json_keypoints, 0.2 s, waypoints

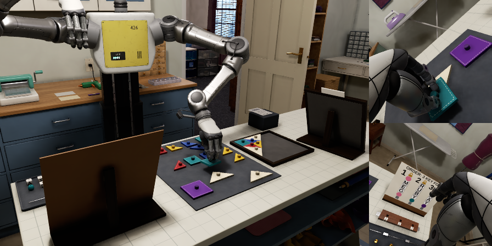R 531 -240 1318, 0 0 -100, 100 0 0, 104, tips 9 -10 133, 25 112 135, 7 113 135, -11 113 131. L 669 182 884, 14 4 -99, -99 -5 -14, 6, tips 17 -41 134, 26 -65 135, 6 -61 135, -11 -44 64. Base. Camera 1603 -327 1423, -86 37 -35, 39 92 0
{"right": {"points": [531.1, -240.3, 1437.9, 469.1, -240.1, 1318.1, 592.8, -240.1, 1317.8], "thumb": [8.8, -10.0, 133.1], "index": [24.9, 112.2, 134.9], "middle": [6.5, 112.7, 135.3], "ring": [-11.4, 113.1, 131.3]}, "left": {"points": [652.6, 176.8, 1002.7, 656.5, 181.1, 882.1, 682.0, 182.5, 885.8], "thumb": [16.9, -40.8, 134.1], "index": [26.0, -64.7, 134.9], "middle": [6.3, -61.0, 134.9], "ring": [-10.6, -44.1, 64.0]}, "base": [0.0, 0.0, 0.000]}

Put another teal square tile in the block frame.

{"right": {"points": [531.0, -239.7, 1438.0, 469.1, -239.7, 1318.1, 592.8, -239.6, 1317.9]}, "left": {"points": [662.5, 211.7, 1007.5, 661.7, 214.5, 887.1, 681.6, 215.4, 888.7], "thumb": [16.0, -44.9, 132.1], "index": [24.9, -61.7, 134.0], "middle": [6.2, -58.7, 133.9], "ring": [-10.6, -44.8, 62.8]}}
